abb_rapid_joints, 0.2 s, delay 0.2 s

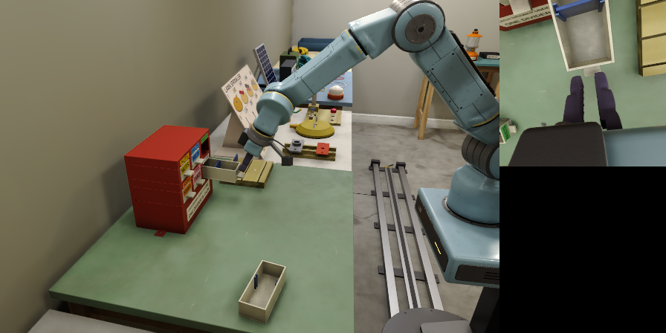R joints -17 37 -13 94 -1 28 1, 681 74 123, 43 -3 -90, -8 -100 0, 14. Torso joints 505. Base. Camera 522 917 552, 15 -88 -45, -99 -16 -1
MoveAbsJ [-17.3,37.3,-13.2,94.2,-0.9,27.9,0.9], vmax, fine, tool0;
g_MoveTo 14.0;
Set_torso [504.6];
Set_base [0.0,0.0,0.0];

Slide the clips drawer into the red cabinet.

MoveAbsJ [-15.7,41.6,-12.9,87.9,-0.6,27.1,0.7], vmax, fine, tool0;
